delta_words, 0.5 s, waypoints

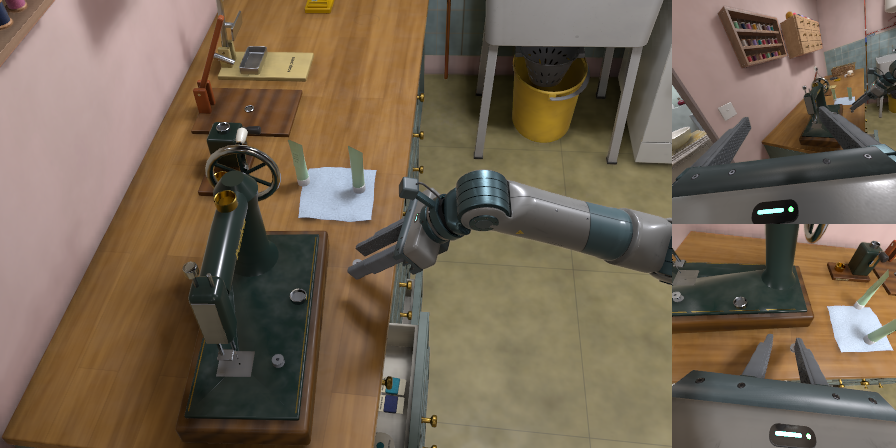R -32 880 741, -70 69 20, 29 0 96, 40. L -179 620 183, -41 7 91, 90 16 40, 128. Camera 934, -6 73 68, 100 8 0

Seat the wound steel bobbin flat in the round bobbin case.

R left 4 down 5 away 18 tipaway 0 close 15 L right 0
